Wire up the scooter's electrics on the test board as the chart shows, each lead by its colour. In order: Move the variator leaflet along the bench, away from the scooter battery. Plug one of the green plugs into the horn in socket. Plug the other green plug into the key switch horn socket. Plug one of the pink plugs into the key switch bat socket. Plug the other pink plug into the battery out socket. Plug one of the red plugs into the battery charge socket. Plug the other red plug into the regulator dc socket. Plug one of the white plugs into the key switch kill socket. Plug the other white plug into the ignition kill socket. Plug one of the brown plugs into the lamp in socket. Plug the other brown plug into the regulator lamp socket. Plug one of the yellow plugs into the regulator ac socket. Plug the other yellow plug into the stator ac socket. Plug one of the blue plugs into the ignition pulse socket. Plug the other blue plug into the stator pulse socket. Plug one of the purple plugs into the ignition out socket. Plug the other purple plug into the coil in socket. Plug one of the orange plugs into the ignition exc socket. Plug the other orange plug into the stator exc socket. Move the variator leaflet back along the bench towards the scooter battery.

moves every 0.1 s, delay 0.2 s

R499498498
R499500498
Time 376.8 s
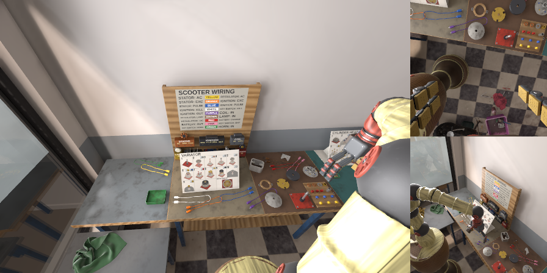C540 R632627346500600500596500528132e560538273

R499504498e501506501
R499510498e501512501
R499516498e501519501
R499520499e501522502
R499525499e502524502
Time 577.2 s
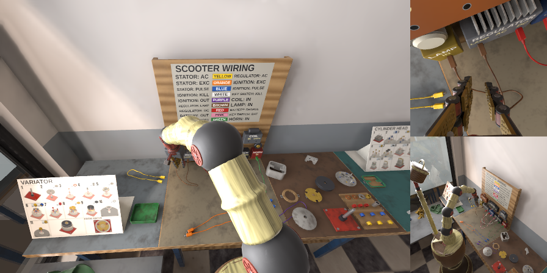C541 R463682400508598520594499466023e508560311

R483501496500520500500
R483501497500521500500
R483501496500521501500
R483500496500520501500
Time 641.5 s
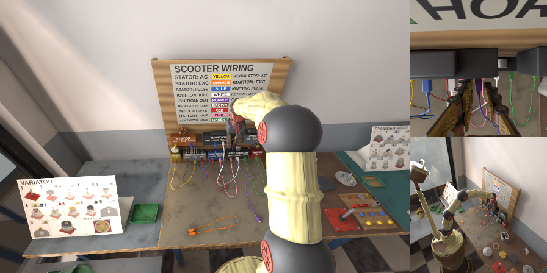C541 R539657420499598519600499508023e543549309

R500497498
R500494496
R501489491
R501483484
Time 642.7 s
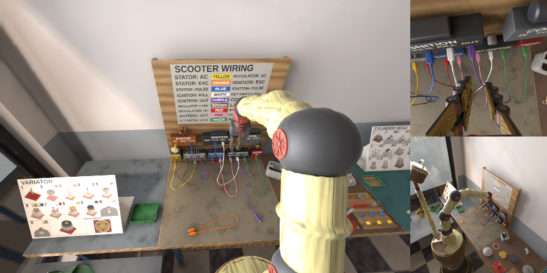C540 R542648403502598519600499491023e543541292

R507508483500520500500
R507509482500520500500
R508509482500520500500
R508509483499520500500
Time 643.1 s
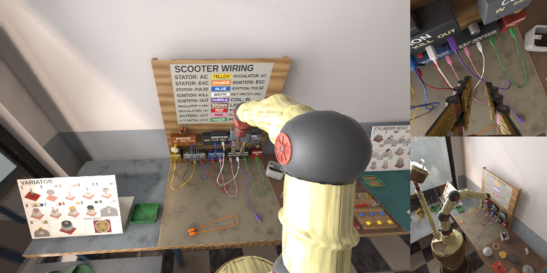C540 R545652396507598517593499464023e543540289

R507509484499520500500
R507509484500520500500
R507508484500520500500
R507508482500521500500
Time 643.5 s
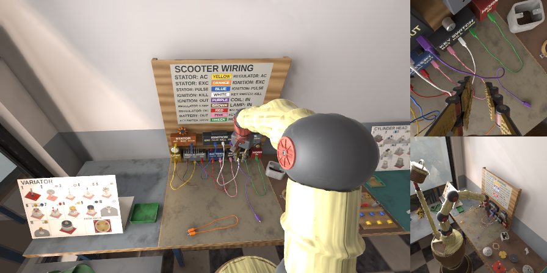C540 R548657390511598514579499439023e543540287

R507509482499521500500
R507509483500520500500
R507510483500520500500
R507509483500520500500
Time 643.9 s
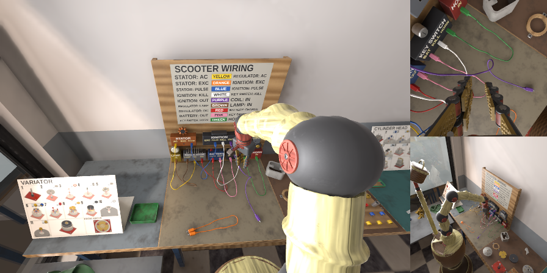C540 R551661383515598510556500417023e543540286

R507508483499520500500
R507509483499520500500
R507509483500520500500
R507509484500520500500
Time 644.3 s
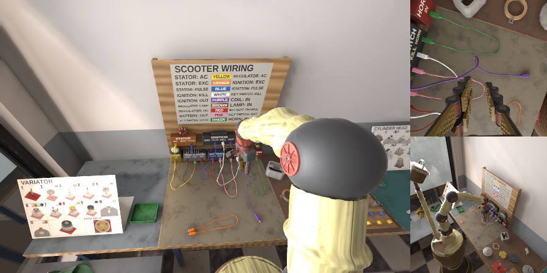C540 R553665377517598505534499406023e543540286

R507508484500520500500
R508509483500520500500
R507509483500520500500
R507509483500520500500
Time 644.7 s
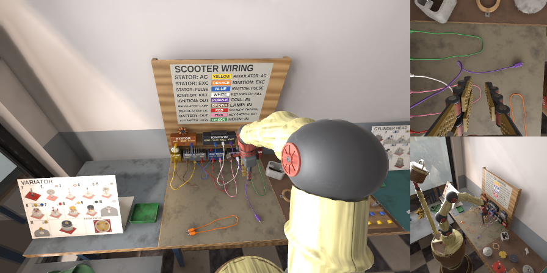C540 R556669371517598501507499400023e544541285

R507509483500520500500
R507509483500520500500
R507509483500520500500
R506509483500520500500
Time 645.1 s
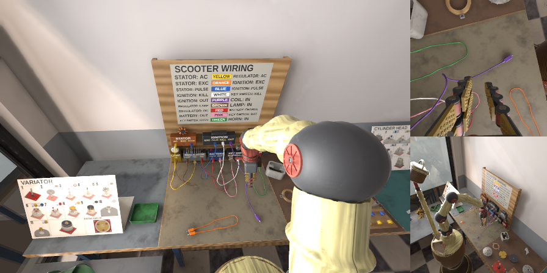C540 R559673365517598496479500402023e545541285

R506509483500520500500
R507509484500520500500
R507509484500520500500
R507509483500520500500
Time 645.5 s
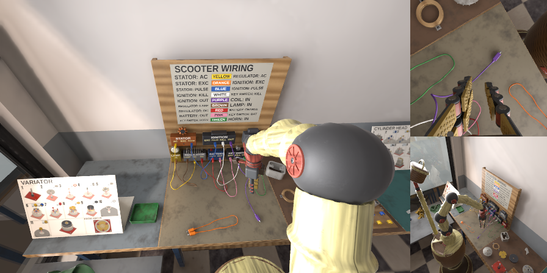C540 R561677359515599492453500412023e546542285

R506508483500520500500
R506508483500521500500
R506508483500520500500
R507509483500520500500
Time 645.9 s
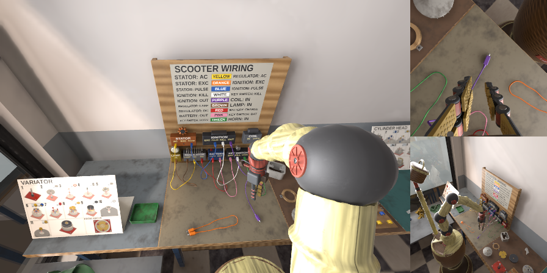C540 R564682352511599487428499431023e547542285

R506509485500519500500
R506508486499517500500
R504505489499513500500
R503503492500509499500
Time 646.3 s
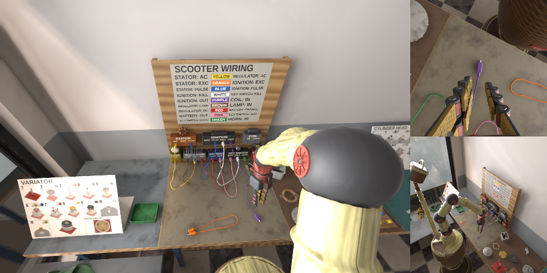C540 R566686347508599485413499450023e549543285

R501501495500505499500
hold
hold
hold
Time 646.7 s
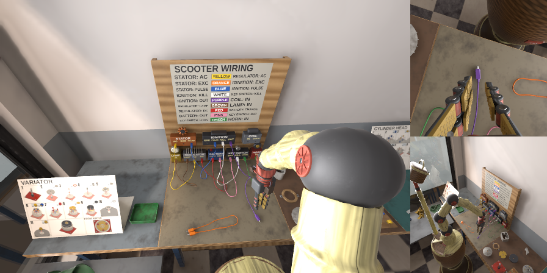C540 R567687344506598484408499460023e549543285

hold
R501506498501499500500
R501515497
R502527496500498500500
R502534497500497500500
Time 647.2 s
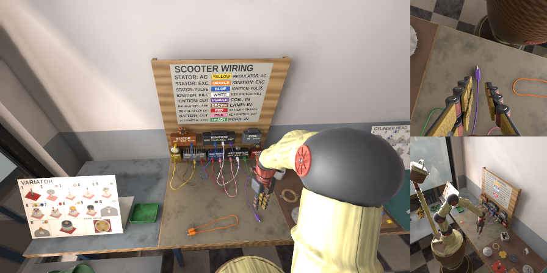C540 R567689344507599484409500459023e550544286

R502536498
R501533498
R500525498501499500500
R500519497
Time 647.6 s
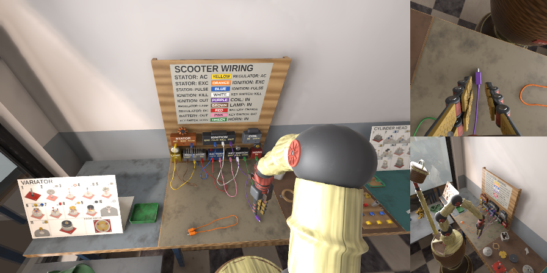C540 R568703343507598484410499457023e552550296

R500511498
R500506499
R499504499500500500477
hold
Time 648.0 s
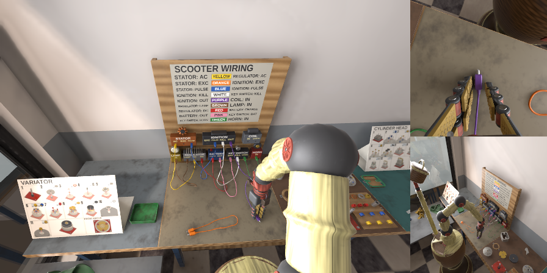C540 R568710343507599485410500456023e553553300

hold
hold
R499503499
hold
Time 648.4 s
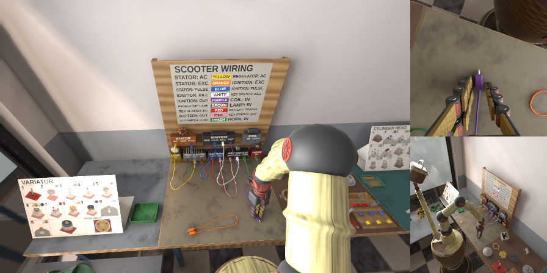C540 R568710343508599485410501457021e552553301

hold
hold
hold
hold
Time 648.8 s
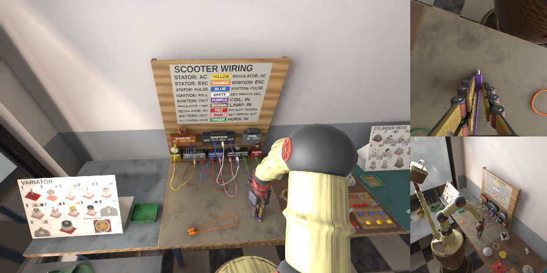C540 R568710344508599485410500457012e552553300

hold
hold
R497499498
R497493498
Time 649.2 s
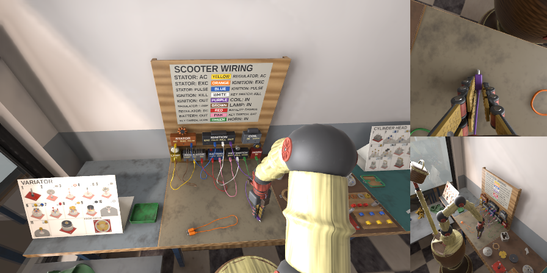C540 R568710343508599485410500456011e552553300

R498481498
R500468499
R501458500500499500500
R500455501500497500500
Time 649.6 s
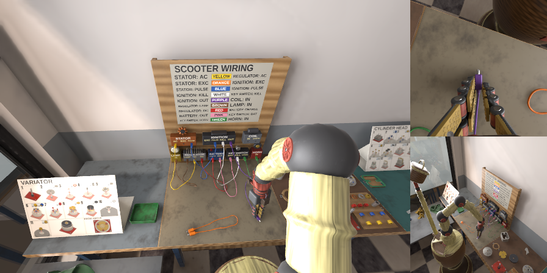C540 R568706343507599485410500456011e552550295

R500458506499492500500
R500467509499488500500
R500478512499484500500
R500485514500481500500
